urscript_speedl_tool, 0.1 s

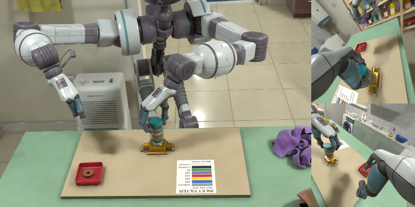R -359 903 1366, 21 97 8, 37 -1 -93, 30, tips 24 24 133, 25 93 135, 8 54 93. L -73 968 1352, 1 100 -1, 86 0 51, 45, tips 22 -24 153, 34 -89 154, 9 -90 154. Camera 1103, -4 54 84, 100 8 0

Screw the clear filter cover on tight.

speedl(in_tool([-0.001, 0.000, 0.000, 0.00, 0.00, 0.00]), a=5) # right
rq_move(191) # right
set_thumb([0.000, 0.000, 0.000]) # right
set_index([0.000, 0.000, 0.000]) # right
set_middle([0.000, 0.000, 0.000]) # right
speedl(in_tool([-0.004, 0.002, 0.001, 0.01, -0.03, 1.58]), a=5) # left
rq_move(186) # left
set_thumb([0.000, 0.100, 0.015]) # left
set_index([0.014, -0.041, 0.006]) # left
set_middle([0.000, -0.046, 0.006]) # left
